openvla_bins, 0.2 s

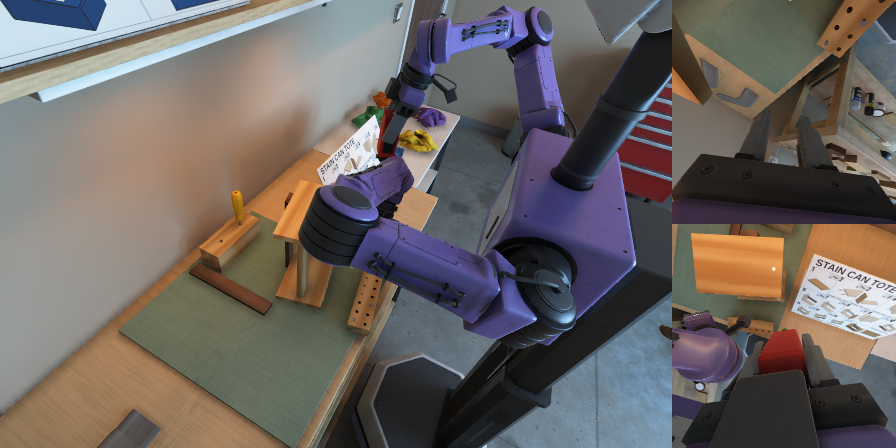R 123 -219 833, -34 67 65, -1 -70 71, 46. L 55 92 797, -34 94 9, 93 32 16, 36. Base. Camera 874, 9 -71 -70

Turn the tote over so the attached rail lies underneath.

128 128 128 128 128 128 98 132 122 142 116 139 153 97 128 128 128
